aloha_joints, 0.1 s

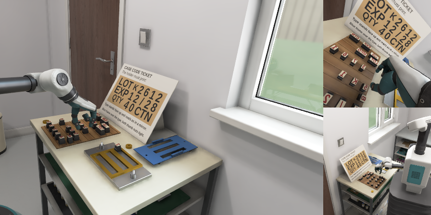R joints -17 31 104 13 -52 29, 372 -404 67, 1 0 -100, 97 -25 1, 21, tips 15 22 124, 15 72 126, 6 43 74, -10 40 66, -22 39 59. Torso joints 461. Base. Camera -153 -1079 458, 80 50 -33, 55 -83 11
[-0.289, 0.548, 1.820, 0.226, -0.901, 0.500, 0.22, 0.015, 0.022, 0.124, 0.015, 0.072, 0.126, 0.006, 0.043, 0.074, -0.010, 0.040, 0.066, -0.022, 0.039, 0.059, 0.461, 0.000, 0.000, 0.000]

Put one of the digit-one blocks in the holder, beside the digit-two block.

[-0.283, 0.357, 1.897, 0.079, -0.993, 0.443, 0.22, 0.015, 0.022, 0.125, 0.015, 0.071, 0.126, 0.007, 0.044, 0.074, -0.010, 0.040, 0.066, -0.022, 0.039, 0.059, 0.461, 0.000, 0.000, 0.000]
